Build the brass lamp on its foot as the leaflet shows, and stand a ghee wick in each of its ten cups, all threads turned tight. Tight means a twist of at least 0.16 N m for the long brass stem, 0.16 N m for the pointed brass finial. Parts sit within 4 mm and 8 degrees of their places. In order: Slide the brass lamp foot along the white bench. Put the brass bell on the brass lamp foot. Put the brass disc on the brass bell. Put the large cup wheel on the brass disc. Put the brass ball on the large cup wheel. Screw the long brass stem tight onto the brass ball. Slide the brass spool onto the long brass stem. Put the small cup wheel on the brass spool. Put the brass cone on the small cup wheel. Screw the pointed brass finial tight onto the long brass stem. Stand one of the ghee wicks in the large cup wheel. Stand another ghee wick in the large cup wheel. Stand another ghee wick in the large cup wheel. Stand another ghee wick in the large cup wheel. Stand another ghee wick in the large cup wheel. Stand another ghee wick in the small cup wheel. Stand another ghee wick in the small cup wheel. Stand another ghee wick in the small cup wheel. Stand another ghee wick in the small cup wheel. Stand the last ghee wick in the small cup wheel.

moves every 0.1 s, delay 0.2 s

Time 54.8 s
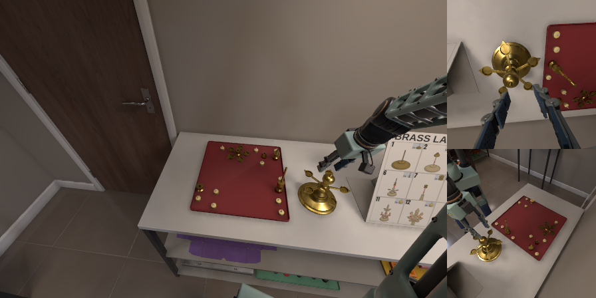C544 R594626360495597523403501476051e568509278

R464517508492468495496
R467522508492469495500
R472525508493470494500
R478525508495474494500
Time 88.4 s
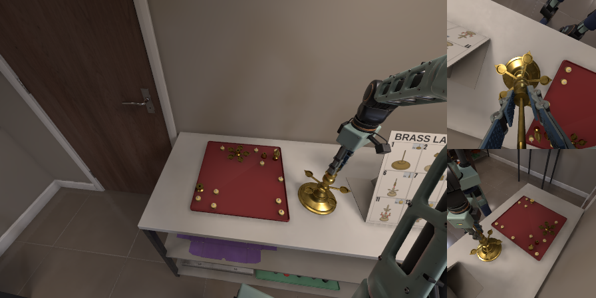C544 R606627359500600500405500470027e572516289

R500500500500555500500
R500500500500556500500
R500500500500556500500
R500500500500555500500
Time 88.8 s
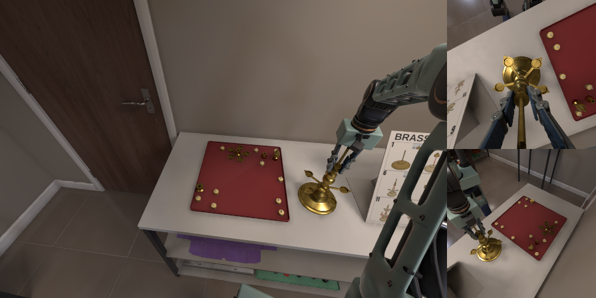C544 R606627359500600500414500550027e567516292

R501500500500556500500
R501500500500556500500
R501500499500556500500
R501500499500556500500
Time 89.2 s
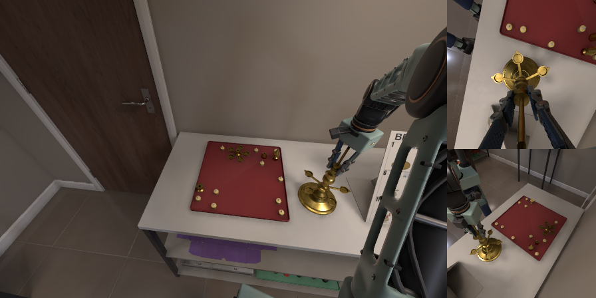C544 R606627359500600500479500598027e562517295

R500500499500555500500
R500500499500555500500
R500500499500556500500
R500500500499550500500
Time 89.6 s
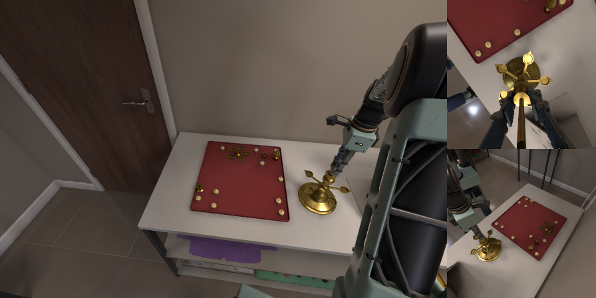C544 R606627359500600501559500581028e557518297

R500500500499544500500
R500500500500535500500
R500500501500527500500
R500500500500518500500
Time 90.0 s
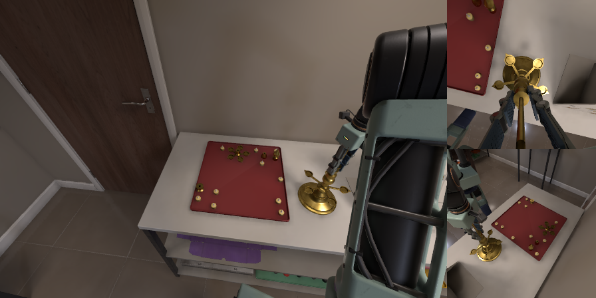C544 R606627359500600500597500524028e553519300

R500500500500511499500
hold
R500500500500503500500
hold
